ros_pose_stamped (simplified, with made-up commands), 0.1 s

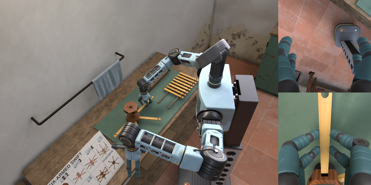R 493 -244 68, 0 0 -100, -87 49 0, 11, tips 19 -13 130, 19 14 130, -19 14 130, -19 -14 130. L 390 419 482, 0 0 -100, 0 -100 0, 112, tips 19 66 131, 19 -66 131, -19 -66 131, -19 66 131. Base. Camera 199 839 1404, 20 -65 -73, -98 -17 -11
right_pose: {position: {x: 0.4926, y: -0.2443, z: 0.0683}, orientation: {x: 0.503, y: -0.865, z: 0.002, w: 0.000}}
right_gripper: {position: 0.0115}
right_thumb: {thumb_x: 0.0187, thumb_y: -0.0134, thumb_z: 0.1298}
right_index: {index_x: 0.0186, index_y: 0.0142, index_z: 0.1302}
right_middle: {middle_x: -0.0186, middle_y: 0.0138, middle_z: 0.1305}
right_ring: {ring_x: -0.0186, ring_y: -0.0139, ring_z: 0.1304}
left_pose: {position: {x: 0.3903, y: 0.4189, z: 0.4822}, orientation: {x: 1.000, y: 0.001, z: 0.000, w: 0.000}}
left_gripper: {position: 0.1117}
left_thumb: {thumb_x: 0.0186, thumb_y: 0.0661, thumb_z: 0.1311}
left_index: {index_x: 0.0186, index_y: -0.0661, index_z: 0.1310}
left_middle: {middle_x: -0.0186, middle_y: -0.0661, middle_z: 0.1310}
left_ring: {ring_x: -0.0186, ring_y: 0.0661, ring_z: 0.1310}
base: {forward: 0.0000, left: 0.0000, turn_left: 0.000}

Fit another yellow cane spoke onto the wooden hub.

right_pose: {position: {x: 0.4978, y: -0.2370, z: 0.0687}, orientation: {x: 0.509, y: -0.861, z: -0.005, w: 0.003}}
right_gripper: {position: 0.0000}
right_thumb: {thumb_x: 0.0187, thumb_y: 0.0050, thumb_z: 0.1208}
right_index: {index_x: 0.0186, index_y: -0.0157, index_z: 0.1132}
right_middle: {middle_x: -0.0186, middle_y: -0.0162, middle_z: 0.1130}
right_ring: {ring_x: -0.0186, ring_y: 0.0160, ring_z: 0.1125}
left_pose: {position: {x: 0.3905, y: 0.4191, z: 0.4821}, orientation: {x: 1.000, y: 0.001, z: 0.000, w: 0.000}}
